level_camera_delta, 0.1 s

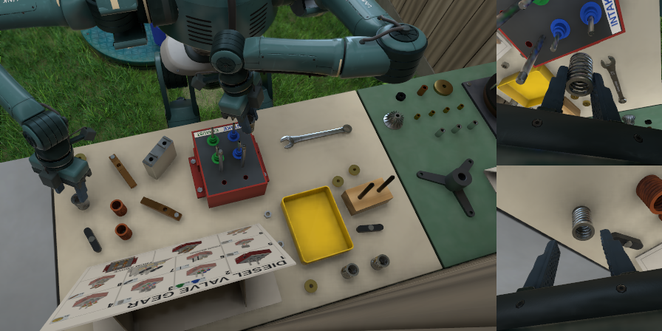R -375 808 304, -10 97 -23, 94 1 -34, 52. L 41 701 445, 24 96 -10, 39 0 92, 29. Base. Camera 881, 5 90 43, 100 -5 0

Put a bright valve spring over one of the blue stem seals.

R500500500 L479496473500534500489
